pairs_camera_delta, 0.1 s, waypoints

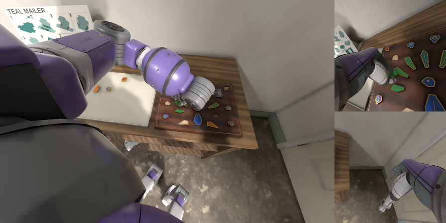R 478 111 140, 0 47 88, 73 -60 32, 96, tips 15 -12 123, 21 106 124, 4 106 125, -13 107 122. L 58 -49 529, -1 47 88, 38 82 -43, 6, tips 15 -31 124, 16 -59 125, 7 -45 63, -10 -43 55. Base. Head 37 62. Camera 518, 0 -47 -88

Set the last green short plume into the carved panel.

R: position x=+0 y=+0 z=+1 rotation rx=+0.1 ry=-0.6 rz=-0.5 | L: position x=+57 y=+14 z=-8 rotation rx=-0.1 ry=+0.6 rz=+0.6 grip=-6 thumb thumb_x=+2 thumb_y=-18 thumb_z=-6 index index_x=+3 index_y=+17 index_z=-7 middle middle_x=+0 middle_y=+0 middle_z=+0 ring ring_x=+0 ring_y=+0 ring_z=+0 | base forward=+0 left=+0 turn_left=+0.0 | head pan=-0.1 tilt=-0.1
